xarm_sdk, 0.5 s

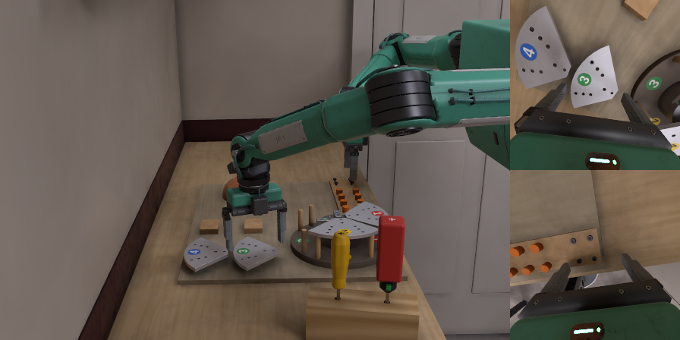R 371 -345 56, 1 0 -100, -6 -100 0, 101. L 678 118 63, -1 0 -100, -97 -25 1, 107. Base. Camera 743 1322 635, -5 -95 -32, -100 6 -2
right.set_servo_cartesian([371.3, -345.0, 55.6, -179.7, -0.5, -3.7])
right.set_gripper_position(777)
left.set_servo_cartesian([678.2, 117.9, 62.8, 179.6, 0.4, -75.6])
left.set_gripper_position(827)
base.move(0.0, 0.0, 0.0)

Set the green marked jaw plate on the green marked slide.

right.set_servo_cartesian([371.7, -343.3, 55.6, -179.7, -0.5, -3.7])
right.set_gripper_position(468)
left.set_servo_cartesian([678.4, 119.8, 56.0, 179.7, 0.4, -75.6])
base.move(0.0, 0.1, 0.0)
